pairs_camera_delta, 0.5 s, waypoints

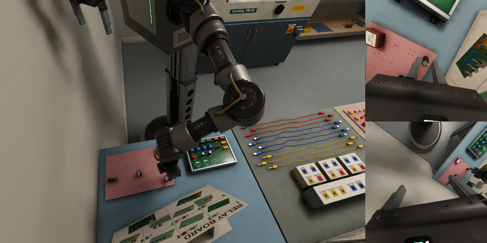R -300 -330 603, -5 60 80, 88 40 -25, 110. L -56 221 756, -5 59 80, 46 73 -51, 30. Camera 813, 5 -60 -80

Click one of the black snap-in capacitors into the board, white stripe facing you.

R: position x=+1 y=+0 z=+0 rotation rx=+0.0 ry=+0.0 rz=+0.1 | L: position x=-14 y=+14 z=+2 rotation rx=+0.0 ry=-0.5 rz=-0.8
